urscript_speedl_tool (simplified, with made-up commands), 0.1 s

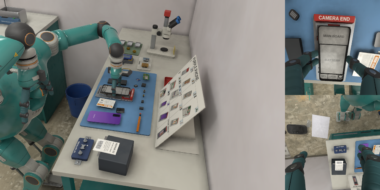R -301 507 579, 0 100 0, 15 0 99, 126, tips 0 -75 146, 12 74 147, -12 74 147. L -80 743 1010, 0 100 2, -11 2 -99, 67, tips 0 42 145, 12 -42 147, -12 -42 147. Base. Camera 782, 5 60 79, 100 -9 0

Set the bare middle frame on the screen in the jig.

right: speedl(in_tool([0.000, 0.000, 0.000, 0.00, 0.00, 0.00]), a=5)
right: rq_move(0)
right: set_thumb([0.000, 0.000, 0.000])
right: set_index([0.000, 0.000, 0.000])
right: set_middle([0.000, 0.000, 0.000])
left: speedl(in_tool([0.000, 0.000, 0.000, 0.00, 0.00, 0.00]), a=5)
left: rq_move(148)
left: set_thumb([0.000, 0.045, -0.002])
left: set_index([0.000, -0.048, 0.011])
left: set_middle([0.000, -0.049, 0.011])
set_base([0.000, 0.000, 0.00])
